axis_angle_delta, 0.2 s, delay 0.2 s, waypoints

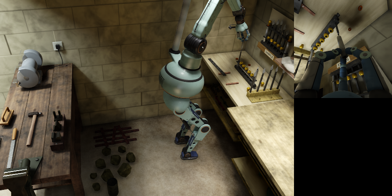R 461 206 972, 36 -9 -93, 91 27 32, 12, tips 0 -13 147, 13 7 147, -12 8 146. Base. Camera -709 -1612 1963, 16 77 -62, 98 -20 0

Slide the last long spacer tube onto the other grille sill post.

position: -0.1 -0.1 -0.4; rotation: -0.65 -0.34 0.68 0.2; gripper: 0.0; thumb: 0.0 1.1 -0.6; index: -1.5 -0.7 -0.8; middle: 1.4 -0.6 -0.7
base: 0.0 0.0 0.0
